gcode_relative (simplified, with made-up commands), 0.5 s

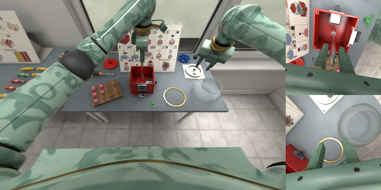R 519 -304 220, 18 -10 -98, -50 -87 0, 40. L 568 -2 235, 1 0 -100, -100 6 -1, 24. Base. Head 0 60. Camera 157 -1 559, 50 0 -86, -1 -100 0

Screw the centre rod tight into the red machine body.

T2 G91 G1 X0.6 Y1.0 Z-0.6 A0.2 B0.0 C55.2 S24.0
